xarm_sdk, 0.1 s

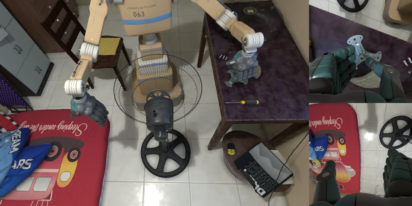R 664 -428 806, 4 -17 -99, 20 97 -16, 156, tips 0 -96 181, 43 93 184, 14 93 184, -14 93 184, -43 93 184. L 523 511 798, -1 5 -100, -98 -18 0, 29, tips 0 29 180, 43 -26 184, 14 -26 184, -14 -26 184, -43 -26 184. Camera 1178 -23 1695, -52 -1 -86, 12 99 -9
right.set_servo_cartesian([664.0, -428.3, 806.4, -171.1, 4.2, 169.0])
right.set_gripper_position(850)
right.move_thumb(0.0, -95.9, 180.6)
right.move_index(42.7, 92.9, 183.7)
right.move_middle(14.2, 92.9, 183.7)
right.move_ring(-14.2, 92.9, 183.7)
right.move_little(-42.7, 92.9, 183.7)
left.set_servo_cartesian([523.0, 510.6, 798.2, 179.7, 2.9, -79.7])
left.set_gripper_position(158)
left.move_thumb(0.0, 29.1, 180.2)
left.move_index(42.7, -25.8, 183.7)
left.move_middle(14.2, -25.8, 183.7)
left.move_ring(-14.2, -25.8, 183.7)
left.move_little(-42.7, -25.8, 183.7)

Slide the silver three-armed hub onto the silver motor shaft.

right.set_servo_cartesian([663.8, -428.1, 806.4, -171.1, 4.2, 169.0])
left.set_servo_cartesian([522.9, 510.8, 794.6, 179.7, 2.9, -79.6])
left.set_gripper_position(160)
left.move_index(42.7, -26.6, 183.2)
left.move_middle(14.2, -26.6, 183.2)
left.move_ring(-14.2, -26.6, 183.2)
left.move_little(-42.7, -26.6, 183.2)
